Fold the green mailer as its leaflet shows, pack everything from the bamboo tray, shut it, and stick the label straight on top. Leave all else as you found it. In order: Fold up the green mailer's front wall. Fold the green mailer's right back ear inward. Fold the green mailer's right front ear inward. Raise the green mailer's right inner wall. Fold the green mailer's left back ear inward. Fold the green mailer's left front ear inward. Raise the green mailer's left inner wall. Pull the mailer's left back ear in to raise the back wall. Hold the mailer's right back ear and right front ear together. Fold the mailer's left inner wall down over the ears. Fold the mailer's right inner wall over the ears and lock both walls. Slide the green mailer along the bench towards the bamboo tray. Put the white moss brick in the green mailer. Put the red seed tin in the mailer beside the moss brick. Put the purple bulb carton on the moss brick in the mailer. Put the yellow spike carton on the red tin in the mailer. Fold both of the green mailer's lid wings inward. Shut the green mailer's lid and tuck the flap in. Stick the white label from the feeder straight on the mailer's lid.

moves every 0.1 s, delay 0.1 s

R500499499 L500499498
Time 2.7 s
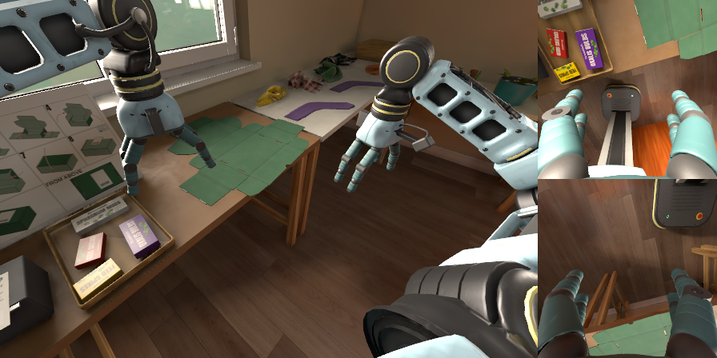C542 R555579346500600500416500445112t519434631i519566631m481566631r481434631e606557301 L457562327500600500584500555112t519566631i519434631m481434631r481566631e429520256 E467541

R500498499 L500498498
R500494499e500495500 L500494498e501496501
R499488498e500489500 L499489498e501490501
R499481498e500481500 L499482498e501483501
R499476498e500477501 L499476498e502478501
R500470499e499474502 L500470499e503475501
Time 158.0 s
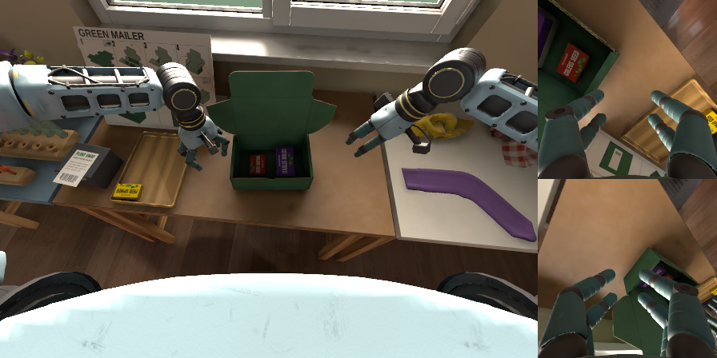C563 R557611334471595511420482443030t519477631i519523631m481523631r481478631e621559267 L453627334501600500425501434060t518538631i519462632m481462632r481538631e394546288 E500562

L437509486500475501500
L437510486500475501500
L437511486499475501500
L436513486499475500500
L436515485499475500500
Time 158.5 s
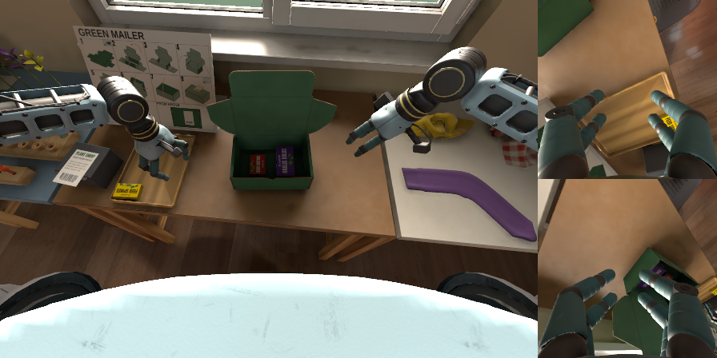C563 R558611334471595511420482443030t519477631i519523631m481523631r481478631e621559268 L428630329500600500452500412060t518538631i519462632m481462632r481538631e382547271 E500562

L435516486500476501500
L434517486500476501500e486506467
L434518487500476501500e490505472
L437518488500477501500e492503476
L454514490500483501500
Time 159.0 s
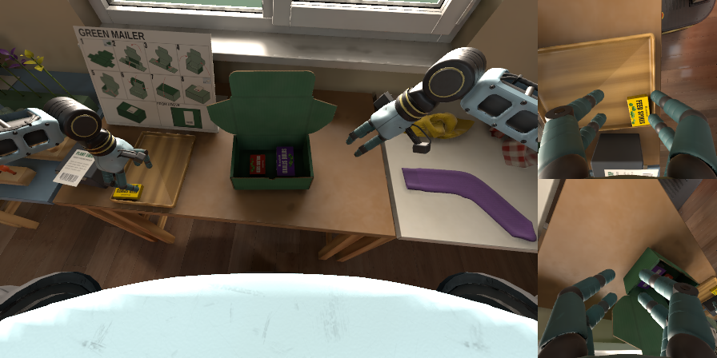C563 R558611334471595511420482443030t519477631i519523631m481523631r481478631e621559268 L401638324501600500484500401060t518538631i519462632m481462632r481538631e376550258 E500562

L474507494
hold
hold
hold
hold
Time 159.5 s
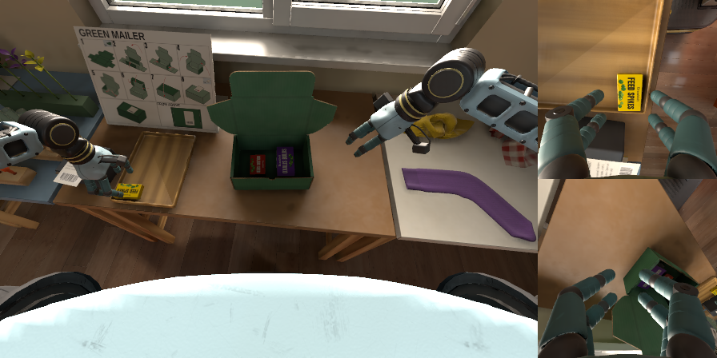C563 R558611334471595511420482443030t519477631i519523631m481523631r481478631e621559268 L392640322500600500496500400060t518538631i519462632m481462632r481538631e375551255 E500562

hold
hold
L502500500
hold
hold
hold
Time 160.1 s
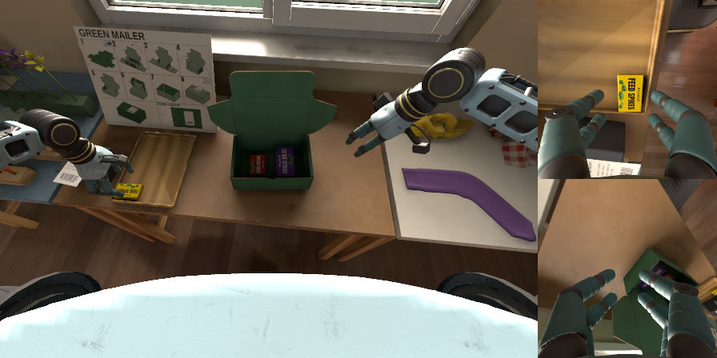C563 R558611334471595511420482443030t519477631i519523631m481523631r481478631e621559268 L393641322500600500496500400060t518538631i519462632m481462632r481538631e375551256 E500562

hold
L500510500
L500521501
L500529501
L501528501
L501521502
